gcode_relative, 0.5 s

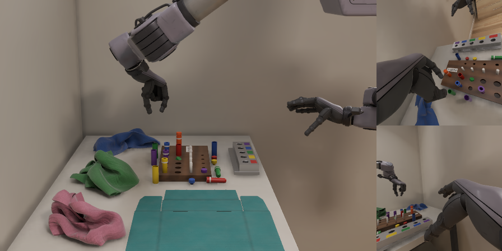R 489 61 131, -6 89 -44, 70 35 62, 96, tips 15 -12 123, 26 105 124, 5 106 125, -16 106 122, -40 102 103. L 443 524 174, 0 0 -100, -70 71 0, 16, tips 15 -25 124, 22 -68 125, 5 -43 74, -11 -40 66, -27 -38 60. Base. Camera -1129 424 533, 97 0 -25, 0 -100 0

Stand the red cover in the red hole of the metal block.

T2 G91 G1 X7.2 Y-57.7 Z-68.5 A0.2 B-0.3 C-0.5 S15.5
